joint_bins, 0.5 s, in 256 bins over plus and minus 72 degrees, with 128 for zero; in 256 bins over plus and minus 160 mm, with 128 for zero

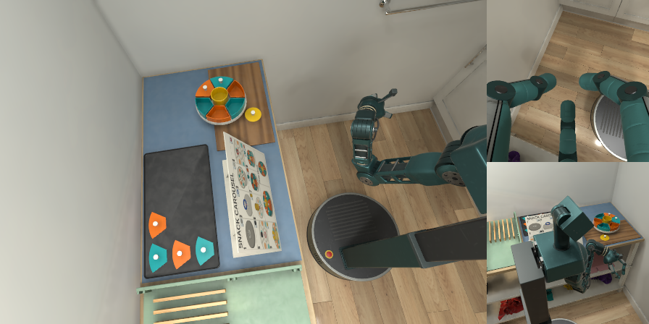R joints -43 19 140 -74 -102 165, 400 25 171, 25 -65 -72, -91 11 -41, 31, tips 0 -24 153, 20 12 153, -20 12 152. Torso joints 612. Base. Camera -75 606 1117, 37 -1 -93, -20 -98 -6

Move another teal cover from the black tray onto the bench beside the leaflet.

128 128 128 128 128 128 53 128 128 128 128 128 128 128 128 128 128 22 128 128
